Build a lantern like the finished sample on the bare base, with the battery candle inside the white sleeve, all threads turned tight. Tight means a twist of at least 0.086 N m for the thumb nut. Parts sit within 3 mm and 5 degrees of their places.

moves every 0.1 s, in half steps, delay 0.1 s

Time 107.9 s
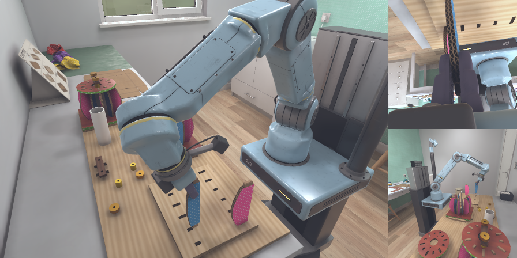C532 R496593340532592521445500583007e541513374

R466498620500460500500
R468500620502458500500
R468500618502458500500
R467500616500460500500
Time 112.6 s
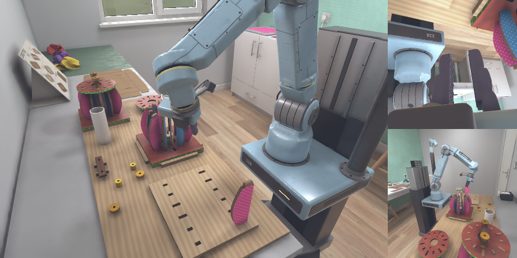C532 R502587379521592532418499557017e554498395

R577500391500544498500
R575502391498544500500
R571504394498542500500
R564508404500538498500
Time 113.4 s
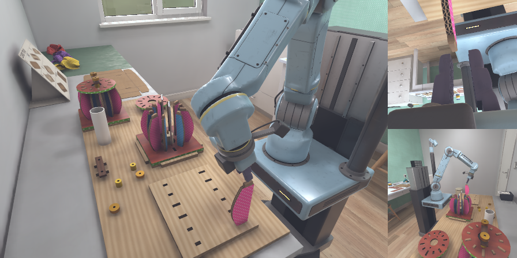C532 R527591343534592518455499589017e558501383

hold
hold
R500510500
R500524500
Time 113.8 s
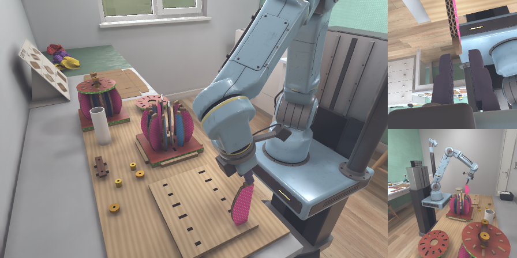C532 R527591343534592517456500590017e558501383

R500542500
R500554500
R500546500
R500530502500500500497
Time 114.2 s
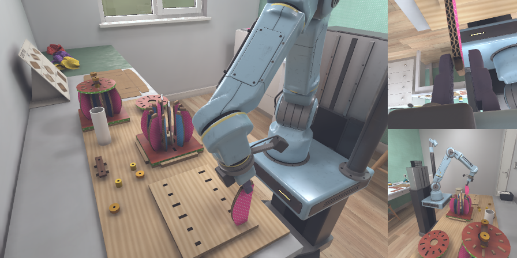C532 R528601343534592517456500590017e555504379

R498514504
R498504504500500500492
R498500504
hold
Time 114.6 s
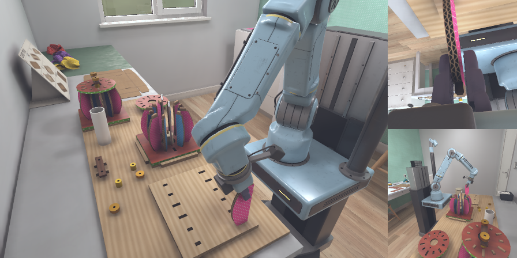C532 R527603343534592517456500590008e554504379

hold
R500498500500500500497
R500486500
R500472500
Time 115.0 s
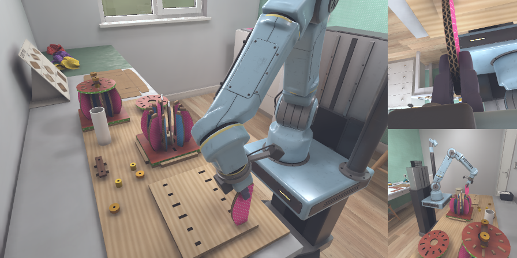C532 R527603343535592517456500590007e554504379

R498456506500496500500
R491448515500490500500
R475464545500474500500
R457486575500456500500e500490526
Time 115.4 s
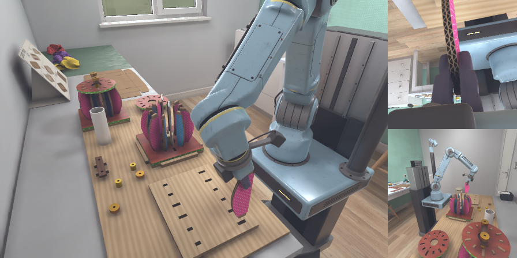C532 R526593346533592519450500587007e556500385

R441496600502442500500
R437498610502436500500
R432500616500432500500
R433502614500432500500
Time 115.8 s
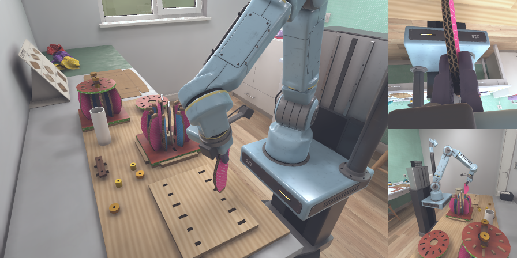C532 R513593368522592532418500557007e555498393

R430500616500430502500
R430500616500430502500
R430500616500430500500
R431502612500430500500
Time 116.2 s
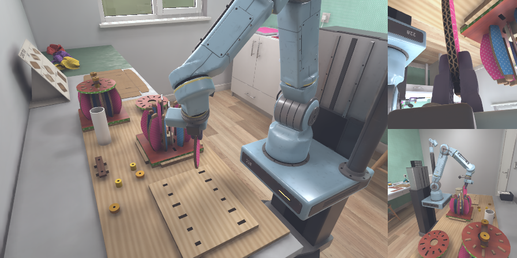C532 R498593394503592538400500508007e555495403

R435504608500434502500
R442506596500440502500
R457514569500456502500
R478522537500476502500
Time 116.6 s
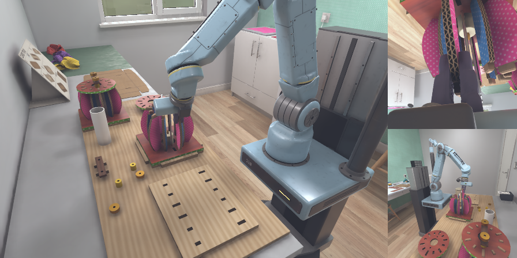C532 R485594416485592536408500462007e553495410

R489514513
R496504504500498500500
hold
hold
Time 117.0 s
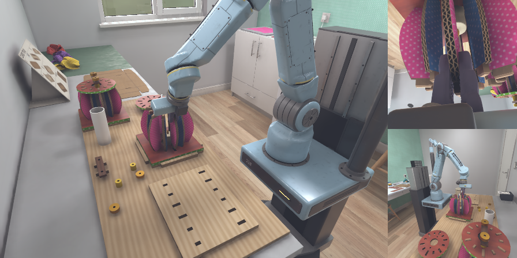C532 R483596419482592535410500456007e552495410

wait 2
R500506498
R500510498500500502500
R500512498
R500512500
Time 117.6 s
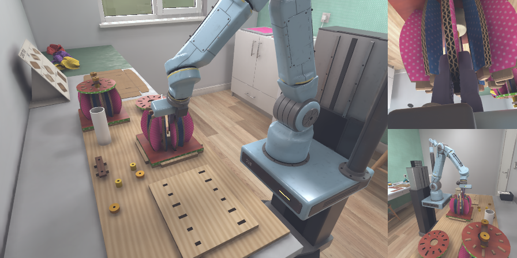C532 R483598419481592535410499456007e551495410

R500512502
R500512500
R500512500
R500508500
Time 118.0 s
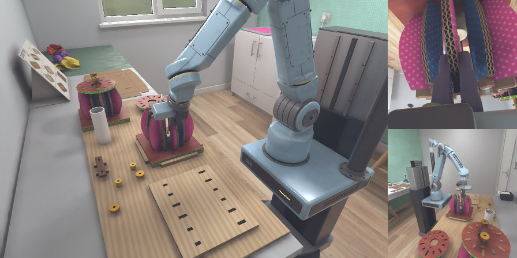C532 R483600419482592535410499456007e549496409

R500504500
R500502500
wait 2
R500500500500500500507
hold
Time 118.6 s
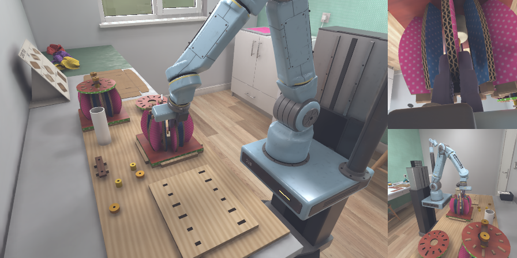C532 R483601419482592535410499456007e549496409

hold
hold
hold
R502496502
R504490502
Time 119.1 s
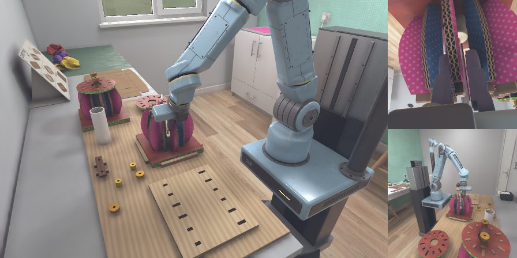C532 R483601419482592535410499456014e549496409

R504484502
R500466500
R498438500
R490422503
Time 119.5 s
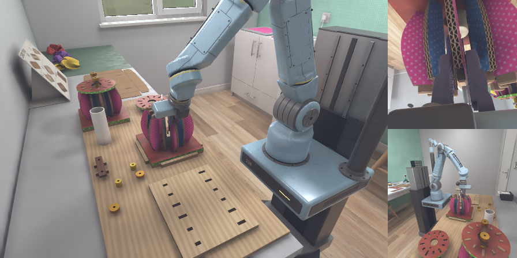C532 R483595419482592535410499456014e555494412

R475424510496500498500
R447444519492500494506
R420470531486500493500
R401490538485500491517
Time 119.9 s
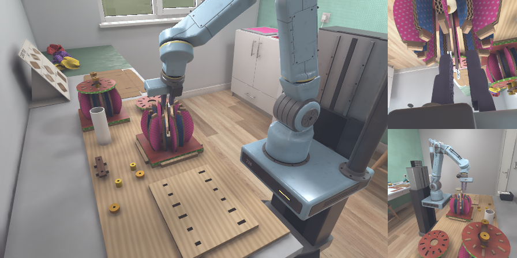C532 R475580422484594531410499456020e552494414

R393498543483500491500
R391502541483500491523
R393502541482500493500
R393506539482500493522
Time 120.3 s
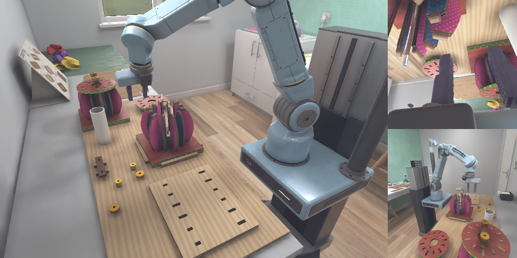C532 R452579431491598518410500456047e530504418

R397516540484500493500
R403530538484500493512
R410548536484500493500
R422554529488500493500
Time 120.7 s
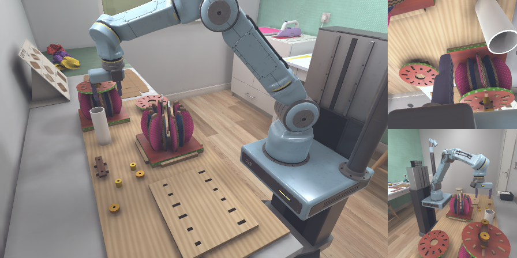C532 R430584440497600506410500456068e508523427

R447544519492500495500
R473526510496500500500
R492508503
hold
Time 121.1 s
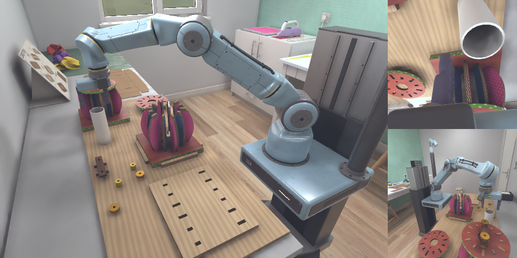C532 R420592444499600501410500456068e500534431

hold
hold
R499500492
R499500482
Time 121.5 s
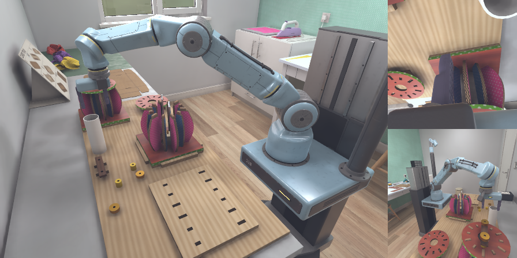C532 R420592443499600501410500456068e500534430

R498500466
R499500454
R499500458
R500500476
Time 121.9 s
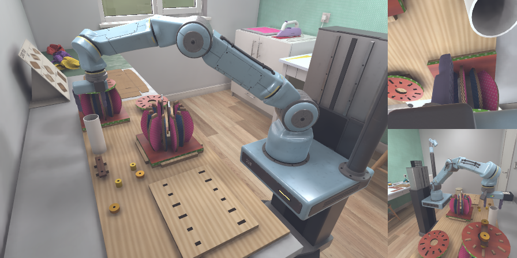C532 R419592435499600501410500456068e500533426

R501500490
Re499500492
hold
hold
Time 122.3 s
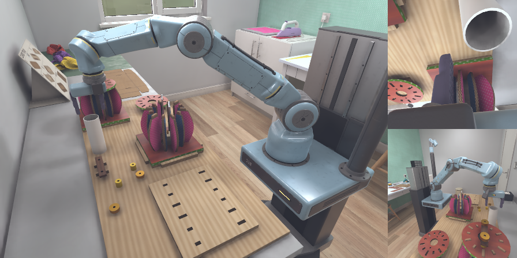C532 R419592433499600501410500456068e500533424

R498500494
R499498486
R499500482
R501500484
